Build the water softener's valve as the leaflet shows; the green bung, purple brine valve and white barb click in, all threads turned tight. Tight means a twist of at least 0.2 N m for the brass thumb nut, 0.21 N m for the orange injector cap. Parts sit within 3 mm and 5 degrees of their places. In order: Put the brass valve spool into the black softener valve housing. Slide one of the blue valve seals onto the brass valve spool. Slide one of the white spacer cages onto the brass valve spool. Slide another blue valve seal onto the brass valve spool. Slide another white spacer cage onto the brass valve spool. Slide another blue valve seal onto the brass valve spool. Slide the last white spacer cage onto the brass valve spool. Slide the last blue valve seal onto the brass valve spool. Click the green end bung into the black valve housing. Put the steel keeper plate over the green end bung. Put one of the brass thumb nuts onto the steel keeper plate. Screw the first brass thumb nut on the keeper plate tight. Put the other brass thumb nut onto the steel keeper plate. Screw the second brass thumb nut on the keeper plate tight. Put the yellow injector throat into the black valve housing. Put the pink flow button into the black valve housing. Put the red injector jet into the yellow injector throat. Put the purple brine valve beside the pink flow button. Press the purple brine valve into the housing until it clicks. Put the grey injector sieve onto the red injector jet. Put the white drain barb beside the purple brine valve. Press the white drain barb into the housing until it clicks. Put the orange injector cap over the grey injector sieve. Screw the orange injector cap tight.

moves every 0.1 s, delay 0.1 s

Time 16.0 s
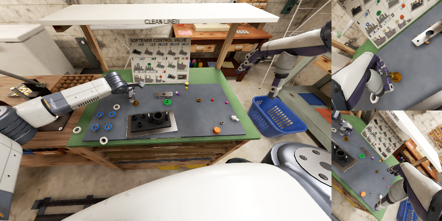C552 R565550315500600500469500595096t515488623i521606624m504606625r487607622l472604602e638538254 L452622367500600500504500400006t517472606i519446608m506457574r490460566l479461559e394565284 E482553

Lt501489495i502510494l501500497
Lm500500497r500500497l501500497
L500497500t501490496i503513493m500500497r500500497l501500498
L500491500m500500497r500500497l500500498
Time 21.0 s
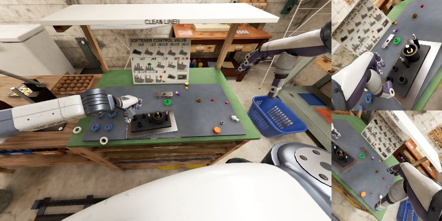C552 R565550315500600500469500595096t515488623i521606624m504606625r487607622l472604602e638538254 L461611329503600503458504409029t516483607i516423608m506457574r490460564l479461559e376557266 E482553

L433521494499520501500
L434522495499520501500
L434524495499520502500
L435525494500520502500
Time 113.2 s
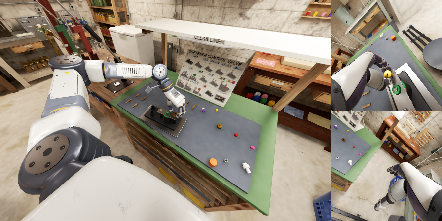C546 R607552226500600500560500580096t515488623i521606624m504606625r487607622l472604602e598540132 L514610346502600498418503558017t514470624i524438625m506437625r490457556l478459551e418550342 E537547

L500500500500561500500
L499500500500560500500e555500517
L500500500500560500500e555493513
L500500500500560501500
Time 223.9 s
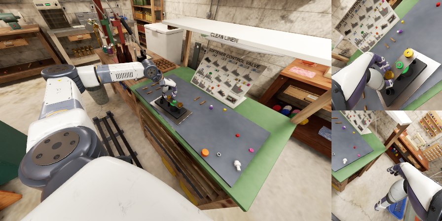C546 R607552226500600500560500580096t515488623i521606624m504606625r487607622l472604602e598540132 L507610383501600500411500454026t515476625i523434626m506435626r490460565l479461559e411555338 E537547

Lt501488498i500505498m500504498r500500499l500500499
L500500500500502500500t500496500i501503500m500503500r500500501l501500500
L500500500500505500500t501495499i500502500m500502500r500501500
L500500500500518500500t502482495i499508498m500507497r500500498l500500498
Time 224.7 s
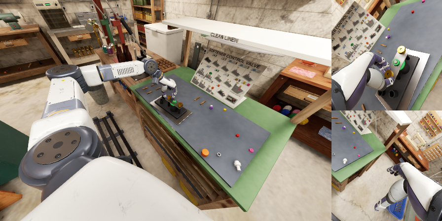C546 R607552226500600500560500580096t515488623i521606624m504606625r487607622l472604602e599540132 L507611383499600500401499490017t520470624i523436625m505440624r490460563l479461557e414557340 E537547

L501499497500550499500t496470487r500500497l501499498
L500499497500537500500r500500497l500500498
L500499496499520500500t490470487i497520492m500511495l500500498
Lt487470487m500509495r500499497l500500498
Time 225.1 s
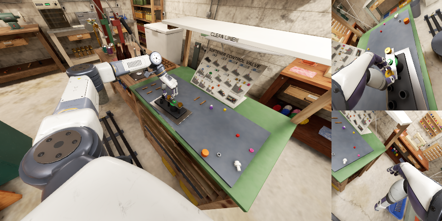C546 R607552226500600500560500580096t515488623i521606624m504606625r487607622l472604602e598540131 L507611383501600500413500549014t526469623i524437625m506443623r490460560l479460554e425558345 E537547

hold
Lt485471488i497518493m500508496l500499499
Lt492481493i498512496m500505497
Lt497495499i500503499m500501499r500500501l500500501
Lt500501500i500498500m500498500l500501501
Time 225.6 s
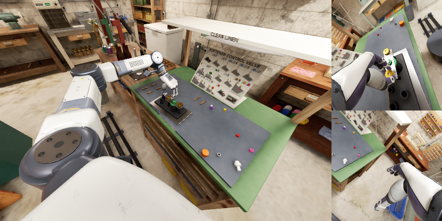C546 R607552226500600500560500580096t515488623i521606624m504606625r487607622l472604602e598540132 L507611383501600500415501553014t526469623i524437625m505444624r491459557l479459552e427559346 E537547

Lt500503500i500496500m500496500
Lt498506500i500494500m501491500
Lt493506501m501490501r500500502l501501503
Lt491504501m501491501r499499504l500501504
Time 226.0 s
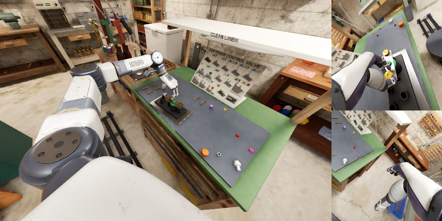C546 R607552226500600500560500580096t515488623i521606624m504606625r487607622l472604602e598540132 L507610382501600499416501554022t526473623i524433625m505439624r491459558l478460553e427559346 E537547

Lt492501501m500496501r499500504l500500503
L500500501501498501500t495499500i499500500r500500504l500500502
L500500501501493501500r500500502l501500502
L500497500500489500500r500500502
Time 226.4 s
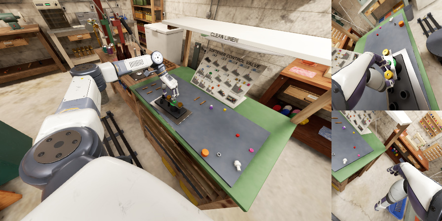C546 R607552226500600500560500580096t515488623i521606624m504606625r487607622l472604602e598540132 L507611383500600500415500552031t516476624i524430625m506431625r490459563l478461557e427559346 E537547

L500491500t499500500r500500502l500500502
L501485500
L507484500500501500500
L514488500500503500500r500501501
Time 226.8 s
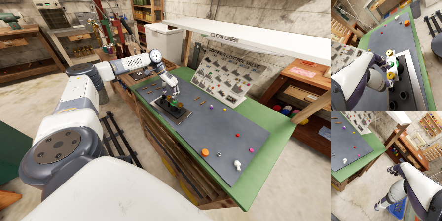C546 R607552226500600500560500580096t515488623i521606624m504606625r487607622l472604602e599540132 L507607383500600500411500545031t515476624i523430625m506431625r490459565l478461559e425558345 E537547

L522493499500506500500
L525498499500507500500
L521502500500506500500e522499508
L515503500500504500500e515497505
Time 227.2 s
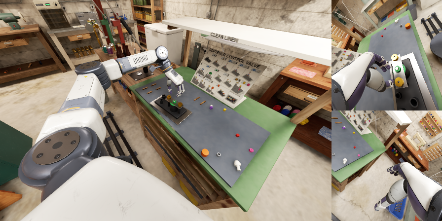C546 R607552226500600500560500580096t515488623i521606624m504606625r487607622l472604602e598540132 L515604382500600500414500551031t515476624i523430625m506431625r490460566l478461559e431557348 E537547

L507502500e507499502
hold
hold
hold
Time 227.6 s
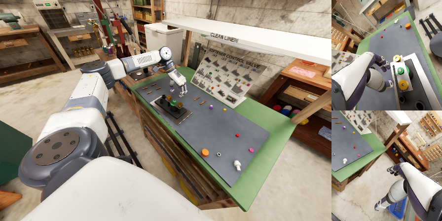C546 R607552226500600500560500580096t515488623i521606624m504606625r487607622l472604602e598540132 L518605382500600500415500553031t515476624i523430625m506431625r490460566l478461559e435557350 E537547

hold
Lt500502501i500497501m500502500
Lt499511502i498487502m499512491
L500500500t499523501i496474501m499524473
Lt500530499i495470498m500522460
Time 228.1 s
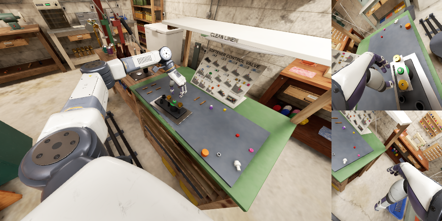C546 R607552226500600500560500580096t515488623i521606624m504606625r487607622l472604602e598540132 L518605382500600500415500553037t515482626i522422627m505439620r490460566l478461559e435557349 E537547

Lt501526497i494478496m501511466
Lm501503479
Lm501502491
Lm500501494
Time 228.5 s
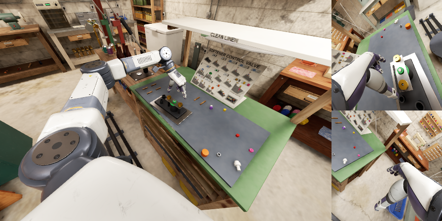C546 R607552226500600500560500580096t515488623i521606624m504606625r487607622l472604602e598540132 L518605382500600500415500553071t515511623i516395624m506456579r490460566l478461559e435557349 E537547

hold
Lm500499498
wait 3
L508501500502499499500t499495501i499503501
L518503499503497498500t499484501i499518498
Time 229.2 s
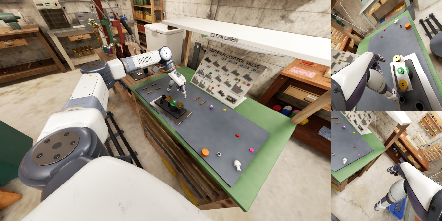C546 R607552226500600500560500580096t515488623i521606624m504606625r487607622l472604602e598540132 L518605382500600500415500553072t516512623i516395624m506457575r490460566l478461559e435557350 E537547

L532506498505494498500t500484500i500518497
L543510497507492497500t500487496i500514493
L552513497509490496500t500490490i501512485e522503505
L557515497510489495500t501489484i501511487e526501505
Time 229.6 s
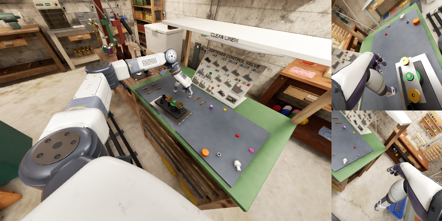C546 R607552226500600500560500580096t515488623i521606624m504606625r487607622l472604602e599540132 L529607382503600506412499547045t515495623i515414621m506457575r490460566l478461559e440558351 E537547

L560515497510489495500t501490486i501510491
L561516497511489495500t501489492i501509498
L560519497511489496500t501490497i501505500
L560520496511489496500t500495499i500505500e545500501
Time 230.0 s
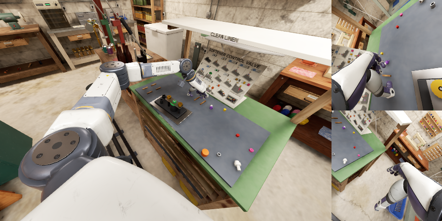C546 R607552226500600500560500580096t515488623i521606624m504606625r487607622l472604602e599540132 L552613382506598520406499534025t516482607i517428608m506457575r490460566l478461559e452559353 E537547

L559521496511489497500i500502500
L559522497512489497500
L559524497512489497500t500498500
L557523498511490498500t500499500i500503499
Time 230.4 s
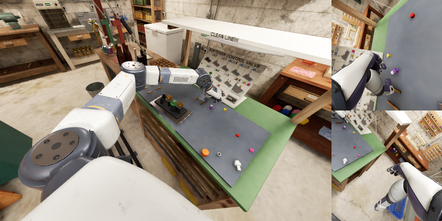C546 R607552226500600500560500580096t515488623i521606624m504606625r487607622l472604602e599540132 L576621381506594534402499519018t516477606i517432608m506457575r490460566l478461559e472559352 E537547

L551521498510491498500t501494498i501507497m500500497r500499498l501500499
L543518498508492499500t501498499i501502499m500500499r500499500l501500500
L530514499506494499500t501499501i500498501m500500501r500500501
L519510500505496499500t500501501m500500502r500500501l500500501
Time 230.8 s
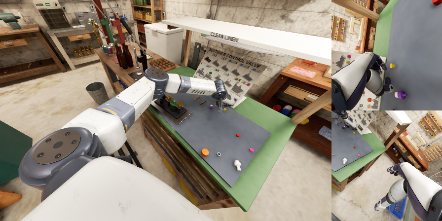C546 R607552226500600500560500580096t515488623i521606624m504606625r487607622l472604602e599540132 L596629380503589546400500507011t517473605i518437606m506457573r490459565l479461559e492564346 E537547

L509505501
hold
hold
hold
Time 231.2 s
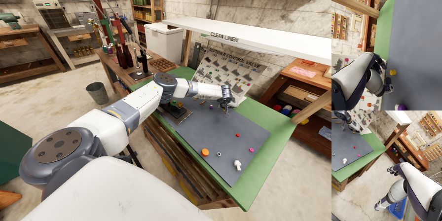C546 R607552226500600500560500580096t515488623i521606624m504606625r487607622l472604602e599540132 L601632380502587550400500504014t517473606i518433608m506457574r490460566l479461560e499566342 E537547

L501505500
L501510501
L501513500
L501511500
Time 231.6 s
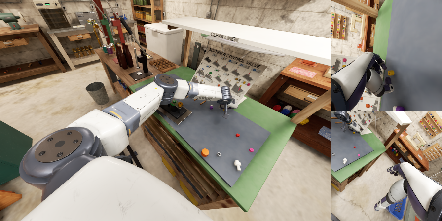C546 R607552226500600500560500580096t515488623i521606624m504606625r487607622l472604602e599540132 L601634380502587550400500504014t517473606i518433608m506457574r490460566l479461560e499568342 E537547

L501506500e504500498
L500502500
hold
hold
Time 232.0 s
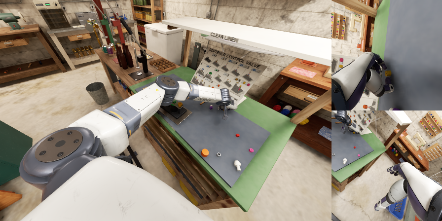C546 R607552226500600500560500580096t515488623i521606624m504606625r487607622l472604602e599540132 L601637380502587550400500504014t517473606i518433608m506457574r490460566l479461560e500569341 E537547

hold
Lt500495500i500505500
hold
Li500505500
Li501505500
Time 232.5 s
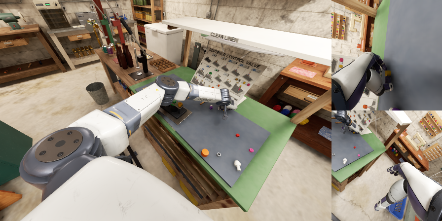C546 R607552226500600500560500580096t515488623i521606624m504606625r487607622l472604602e599540132 L601637380502587550400500504008t517469606i518437608m506457574r490460566l479461560e500569341 E537547

Li501505500
Lt501498500i501505500
Lt500501500i500501499
Lt500498499i500502498m500500498r500500498l500500499
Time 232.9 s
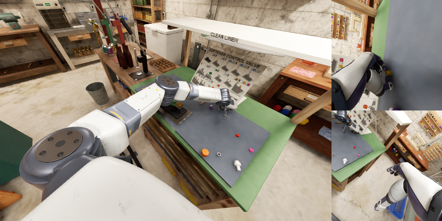C546 R607552226500600500560500580096t515488623i521606624m504606625r487607622l472604602e599540132 L601637380502587550400500504005t517468607i519441609m506457574r490460566l479461560e500569341 E537547

L500497500m500500497r500500497l500500497
L500491500t500497499i500503499m500500497
L496484501500498500500m500500497r500500497l501500497
L487481502500496500500t500498499i500504499m500500497r500500497l501499498
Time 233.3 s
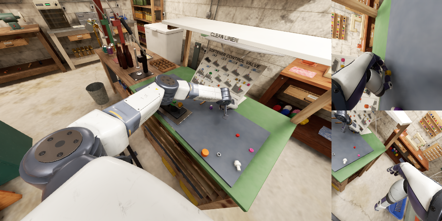C546 R607552226500600500560500580096t515488623i521606624m504606625r487607622l472604602e599540132 L601634380502587550400500504004t517467606i518441608m506457571r490460563l479461557e500568341 E537547

L473480503500492500500m500500497l501499498
L458478504500488500500i501504498m500500497r500499498l500499498
L446476506500485500500
L439475507500483500500e448481517
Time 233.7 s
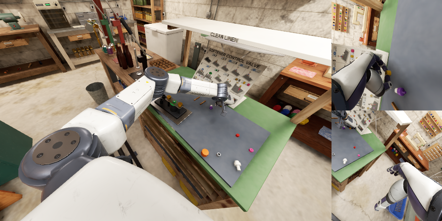C546 R607552226500600500560500580096t515488623i521606624m504606625r487607622l472604602e598540132 L589626381496586550400500491003t518467606i518441608m506456568r490459560l479460554e490563347 E537547

Re500500500 L436475507499482501500e449481513
L436476507499482501500e451481510
L436478507499482501500
L435478507500481501500
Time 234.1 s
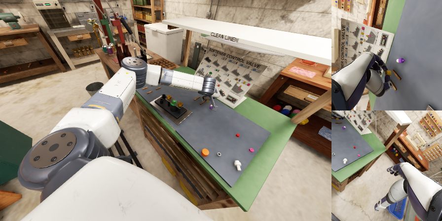C546 R607551226500600500560500580096t515488623i521606624m504606625r487607622l472604602e599540132 L564616384485587548405501468003t518467606i518441608m506456567r490459560l479460554e470555353 E537547

L434479507500481501500
L433481508500481501500
L433482508499481501500e452489494
L434484508499481501500e455491492
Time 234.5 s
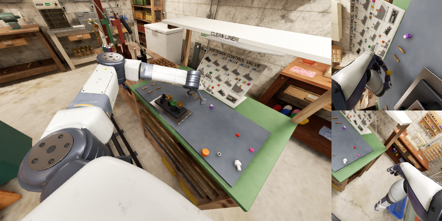C546 R607551226500600500560500580096t515488623i521606624m504606625r487607622l472604602e599540132 L538608387473587543416501445003t518467606i518441608m506456567r490459560l479460554e450551353 E537547

L434487508499481501500e454492489
L433493508500481501500
L438503507500482501500
L447516506499485501500
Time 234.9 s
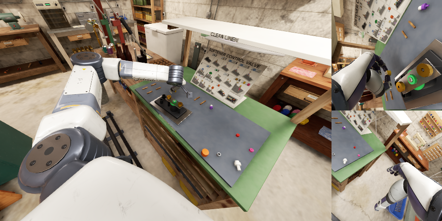C546 R607552226500600500560500580096t515488623i521606624m504606625r487607622l472604602e599540132 L511604389464587534432501426003t518467606i518441608m506456567r490459560l479460554e432549348 E537547

L457528505499488501500
L467536504500490501500
L477535503500493500500
L487528502500496500500
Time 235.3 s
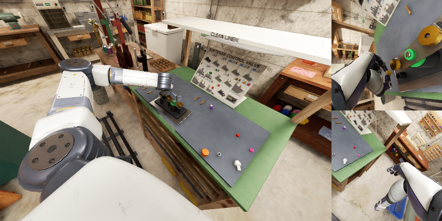C546 R607552226500600500560500580096t515488623i521606624m504606625r487607622l472604602e599540132 L496613391459587528444500417003t518467606i518441608m506456567r490459560l479460554e422553344 E537547

L494517501
L498508500
hold
hold
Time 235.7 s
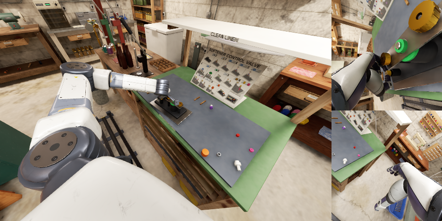C546 R607552226500600500560500580096t515488623i521606624m504606625r487607622l472604602e599540132 L493621391458587526447500415003t518467606i518441608m506456567r490459560l479460554e420556344 E537547

L500500500
Le502496501
L500500500501500499500
L501501500502500498500
L500503500502500498500
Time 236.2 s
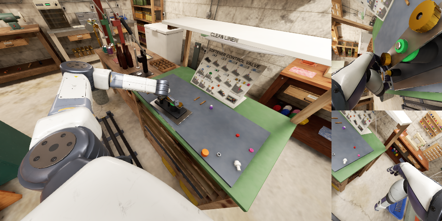C546 R607552226500600500560500580096t515488623i521606624m504606625r487607622l472604602e598540132 L493621391458587527447501415003t518467606i518441608m506456567r490459560l479460554e421555344 E537547

L500505500502500499500
L499506500
L500506500
hold
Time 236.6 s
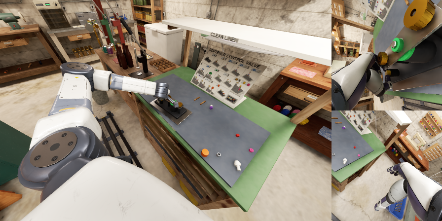C546 R607552226500600500560500580096t515488623i521606624m504606625r487607622l472604602e598540132 L493623391460587529447504415003t518467606i519441608m506456567r490459560l479460554e420556343 E537547

L500502500
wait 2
Li500502499
Lt500500501i500501500
Lt500502500i500498500
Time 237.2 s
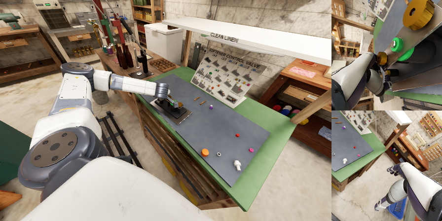C546 R607552226500600500560500580096t515488623i521606624m504606625r487607622l472604602e598540132 L493623391460587529447504415003t517467606i518441608m506456567r490459560l479460554e420556344 E537547

Lt500505501i500496500
Lt500508501i499492500m500500502r500500502l500500501
Lt500508502i499492500m500500504l500501502
Lt500506501i499493500m500500505r499500503l500502503
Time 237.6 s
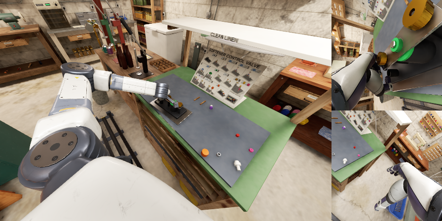C546 R607552226500600500560500580096t515488623i521606624m504606625r487607622l472604602e598540132 L493623391460587529447504415011t517472606i518435608m506457568r490459561l479460554e420556344 E537547

Lt500501500i499499500m500500504l501502503
Lt500498499i500501500m500500503r500500502
Lt500497499r500500502l500500502
Li500501500r500500502
Lm500500501
Lr500501501l500499501
